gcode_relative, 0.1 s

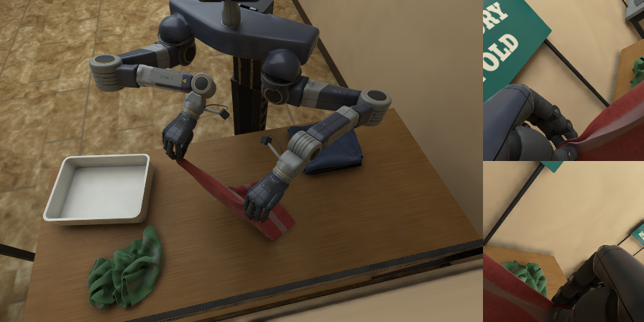R 447 31 370, 38 -6 -92, 92 -2 38, 1, tips 15 36 125, 19 51 126, 3 53 125, -13 47 121, -28 49 109. L 498 324 366, 38 -6 -92, -87 31 -38, 2, tips 14 -37 124, 23 -54 126, 4 -54 126, -13 -47 122, -28 -49 109. Base. Camera 726 426 1079, -44 -25 -86, -48 88 -1

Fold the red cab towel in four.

T1 G91 G1 X1.7 Y0.7 Z14.3 A-0.3 B-0.9 C0.9 S0.0
T2 G91 G1 X-2.2 Y1.3 Z14.1 A-0.1 B-0.6 C0.6 S0.0
